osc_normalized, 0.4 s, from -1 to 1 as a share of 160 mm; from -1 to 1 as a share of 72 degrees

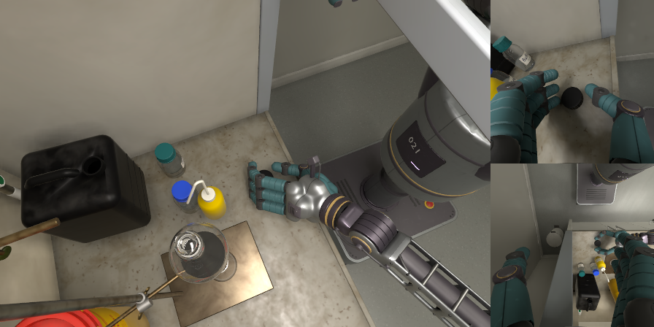R 444 -327 1422, 0 0 -100, 0 100 0, 202, tips 0 -119 232, 37 116 235, 0 116 235, -37 116 235. L 629 -105 940, 35 -78 -52, -92 -17 -36, 61, tips 0 45 231, 37 -44 234, 0 -44 234, -37 -44 234. Camera 796 168 1786, -13 -36 -93, -93 37 -2

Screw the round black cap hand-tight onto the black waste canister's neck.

[0.001, -0.002, -0.001, 0.000, 0.000, 0.000, -1.00, 0.000, 0.000, 0.000, 0.000, 0.000, 0.000, 0.000, 0.000, 0.000, 0.000, 0.000, 0.000, 0.000, -0.001, 0.000, 0.000, 0.000, 0.000, 0.41, 0.000, -0.022, 0.003, 0.000, 0.019, -0.001, 0.000, 0.019, -0.001, 0.000, 0.019, -0.002]
